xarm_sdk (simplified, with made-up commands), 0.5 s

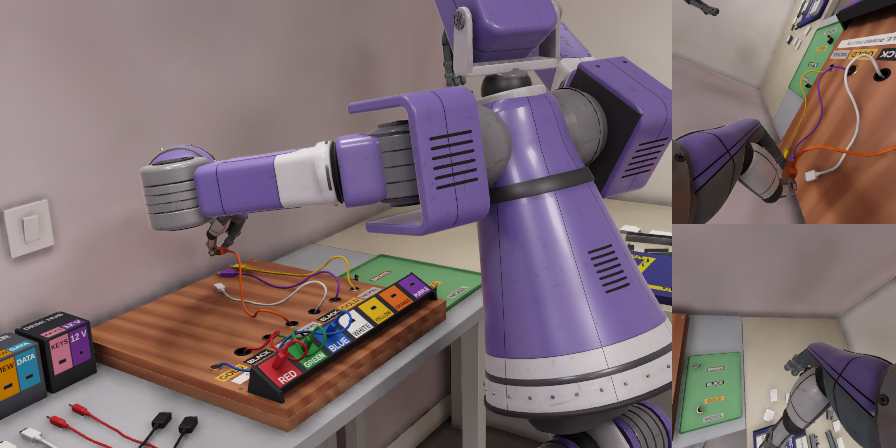R 562 -368 437, -44 18 -88, 83 -29 -47, 96, tips 15 -12 123, 21 106 124, 4 106 125, -13 107 122. L 619 203 150, 47 13 -88, -29 96 -1, 7, tips 16 -31 124, 15 -62 126, 6 -45 63, -10 -44 55. Base. Camera -771 824 645, 80 -52 -29, -55 -83 -5
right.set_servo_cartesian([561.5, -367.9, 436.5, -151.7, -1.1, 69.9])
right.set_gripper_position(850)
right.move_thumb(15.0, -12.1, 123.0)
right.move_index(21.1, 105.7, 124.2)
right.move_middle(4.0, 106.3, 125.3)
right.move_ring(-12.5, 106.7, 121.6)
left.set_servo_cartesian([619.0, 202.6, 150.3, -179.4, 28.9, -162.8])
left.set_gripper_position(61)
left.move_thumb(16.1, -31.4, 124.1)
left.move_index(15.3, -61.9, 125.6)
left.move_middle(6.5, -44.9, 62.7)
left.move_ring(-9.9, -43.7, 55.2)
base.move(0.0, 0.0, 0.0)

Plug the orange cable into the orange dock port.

right.set_servo_cartesian([561.6, -368.1, 436.5, -151.7, -1.1, 69.9])
right.move_thumb(14.9, -12.0, 123.1)
left.set_servo_cartesian([501.7, 118.5, 183.0, -178.2, 7.2, -161.4])
left.set_gripper_position(0)
left.move_thumb(19.0, -59.9, 112.0)
left.move_index(21.2, -32.8, 112.5)
left.move_middle(6.5, -45.0, 62.8)
left.move_ring(-9.9, -43.1, 55.4)
